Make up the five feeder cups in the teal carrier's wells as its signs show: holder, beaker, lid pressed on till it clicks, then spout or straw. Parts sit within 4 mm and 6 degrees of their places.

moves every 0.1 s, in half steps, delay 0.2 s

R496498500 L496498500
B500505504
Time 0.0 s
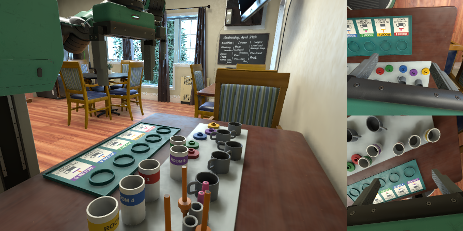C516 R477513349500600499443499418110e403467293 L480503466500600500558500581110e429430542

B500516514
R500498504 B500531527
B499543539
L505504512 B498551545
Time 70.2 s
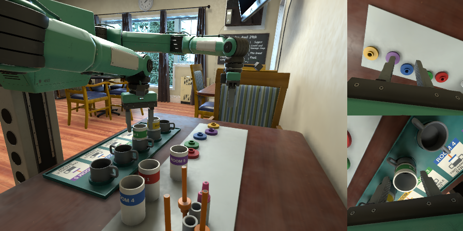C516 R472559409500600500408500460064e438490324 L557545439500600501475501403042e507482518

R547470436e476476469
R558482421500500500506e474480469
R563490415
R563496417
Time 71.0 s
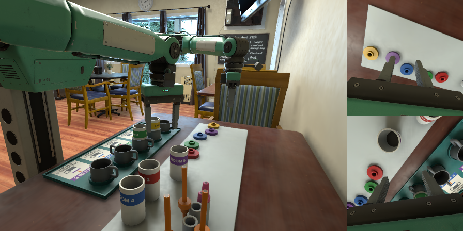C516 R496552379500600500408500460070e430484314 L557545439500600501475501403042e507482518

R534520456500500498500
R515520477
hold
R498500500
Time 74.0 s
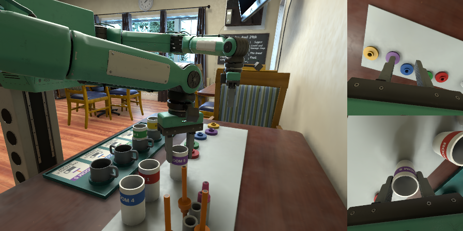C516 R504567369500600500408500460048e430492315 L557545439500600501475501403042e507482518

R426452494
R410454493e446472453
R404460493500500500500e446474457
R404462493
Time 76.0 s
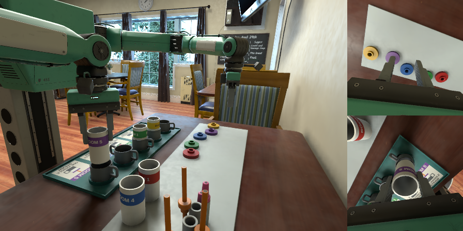C516 R452555365500600500408500460048e396485292 L557545439500600501475501403042e507482518

R498548502
R500544500
R500532500
R498516502
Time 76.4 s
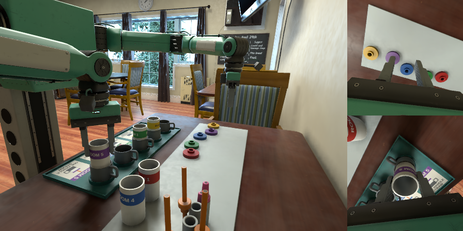C516 R452564365500600500408500460048e396490293 L557545439500600501475501403042e507482518

hold
hold
R498498500498500500516
hold
hold
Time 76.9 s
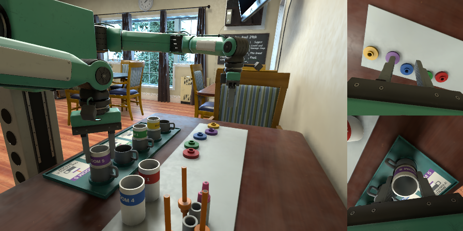C516 R452566365500600500408500460048e397491293 L557545439500600501475501403042e507482518

hold
hold
hold
R498494500
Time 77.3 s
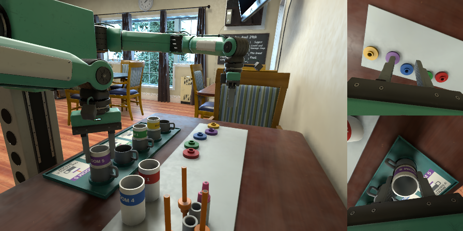C516 R452566365500600500408500460063e397491293 L557545439500600501475501403042e507482518

R498472502
R500448500
R509440488e494464494
R519446473500500500506
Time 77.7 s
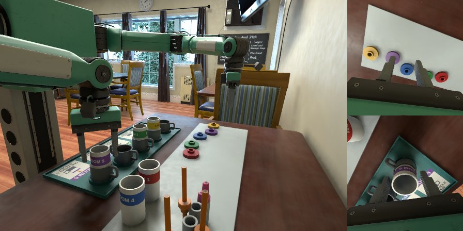C516 R452562365500600500408500460064e396488293 L557545439500600501475501403042e507482518

R539462450
R558476429
R567488417
R567496415
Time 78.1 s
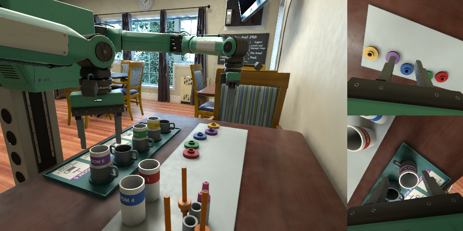C516 R459552357500600500408500460070e394483292 L557545439500600501475501403042e507482518

R565502417
R562508425500500498500
R545518444e518506507
R526524467e518504507
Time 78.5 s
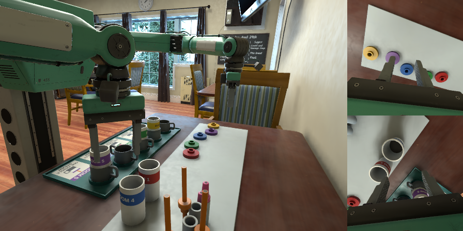C516 R474552339500600500408500460070e395483292 L557545439500600501475501403042e507482518

R511516487e512504505
R502504496e506504502
hold
hold
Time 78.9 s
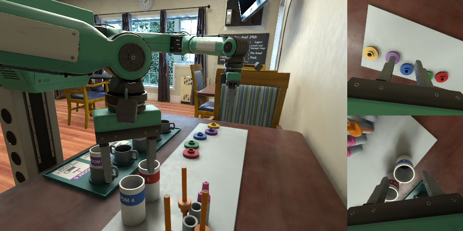C516 R479556332500600500408500460070e396484292 L557545439500600501475501403042e507482518

hold
hold
R500524504
R502548504
R502554502
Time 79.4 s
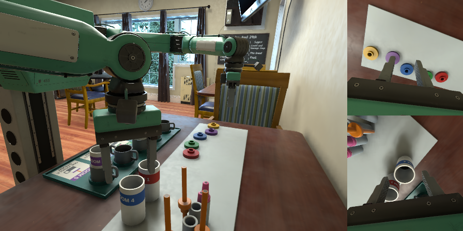C516 R479557332500600500408500460070e396485293 L557545439500600501475501403042e507482518

R500542500
R498522500
hold
hold
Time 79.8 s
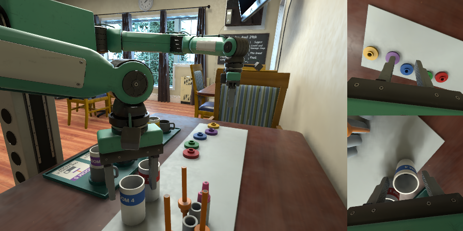C516 R480567332500600500408500460070e398489293 L557545439500600501475501403042e507482518

R498496502500500500474
hold
hold
hold
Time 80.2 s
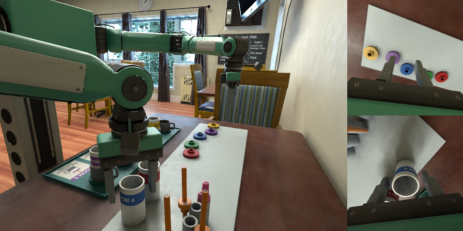C516 R480567332500600500408500460057e398489293 L557545439500600501475501403042e507482518

R498498500500500500493
hold
R498498500500500500504
hold
R498498502
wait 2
R498472502
R498442502
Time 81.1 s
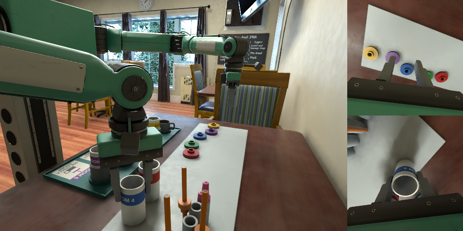C516 R480567332500600500408500460048e397489293 L557545439500600501475501403042e507482518

R498414500
R498402502
R496410508
R493426518e504466502 Le500500494
